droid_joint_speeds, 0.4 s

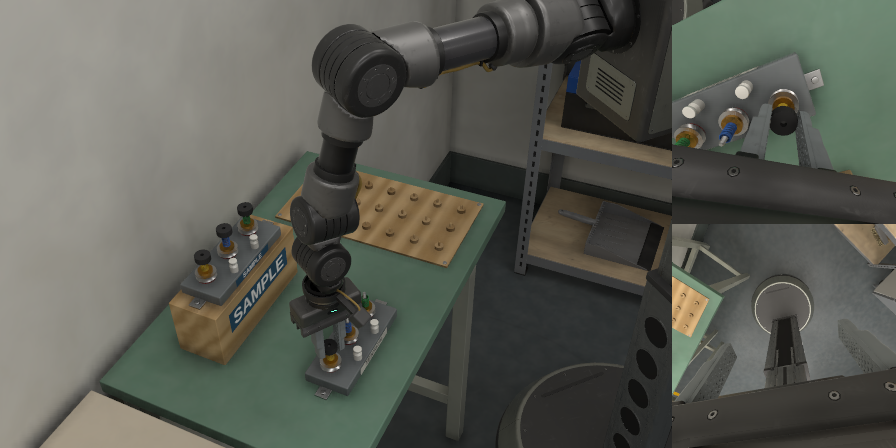R joints 132 15 -83 134 -70 40 -141, 305 -81 478, 0 0 -100, 0 -100 0, 110. L joints 38 104 -127 93 -2 9 88, 9 709 68, 0 -1 -100, -12 99 -1, 27. Torso joints 897. Base. Camera -889 1000 1125, 72 -26 -64, -37 -93 -5

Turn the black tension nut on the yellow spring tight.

[0.00, 0.01, 0.00, 0.00, 0.00, 0.01, 0.00, 0.00, -0.30, -0.03, 0.18, 0.03, 0.12, -0.02, -1.96, 0.84, -0.002, 0.000, 0.000, 0.000]
